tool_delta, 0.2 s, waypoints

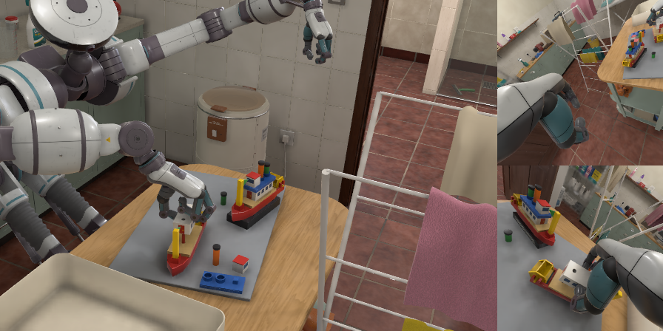R -101 797 1165, 3 100 0, 98 -3 -18, 21, tips 24 29 133, 26 86 135, 9 55 78. L 261 585 1841, 0 100 0, -49 0 87, 13, tips 24 -35 133, 26 -81 135, 9 -54 93. Camera 891, 3 48 88, 100 -7 0

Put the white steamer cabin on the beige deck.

R500500506499500498486t501510497i501490496m500500500 L500500500500500500501i500500500m500500500
